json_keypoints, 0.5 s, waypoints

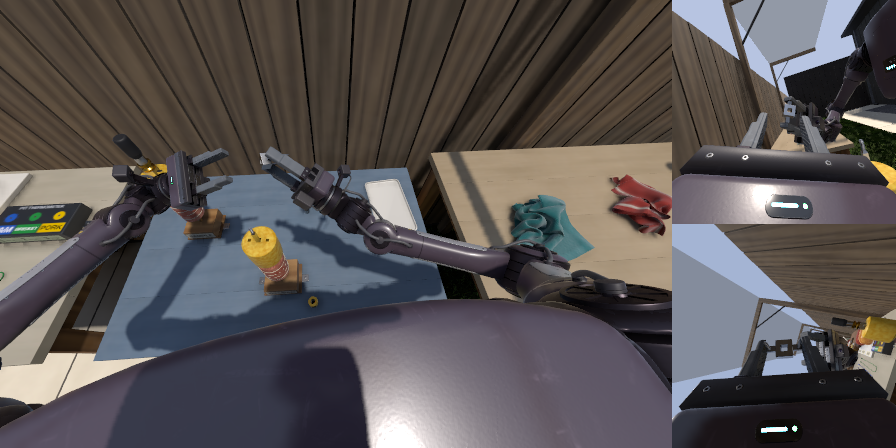R 474 53 421, 44 74 51, 39 35 -85, 49. L 485 150 411, -9 -93 37, -93 -5 -35, 47. Base. Camera 122 -12 740, 50 -10 -86, -19 -98 0
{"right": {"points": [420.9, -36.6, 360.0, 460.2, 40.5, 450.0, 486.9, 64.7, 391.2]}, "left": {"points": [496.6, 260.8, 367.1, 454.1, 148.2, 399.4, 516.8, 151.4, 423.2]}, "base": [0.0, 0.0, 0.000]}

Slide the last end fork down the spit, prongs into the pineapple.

{"right": {"points": [427.7, -15.0, 377.9, 477.9, 54.2, 467.1, 498.1, 78.6, 417.4]}, "left": {"points": [510.2, 246.2, 372.7, 462.6, 137.5, 410.7, 524.4, 140.2, 436.7]}, "base": [0.1, 0.0, 0.000]}
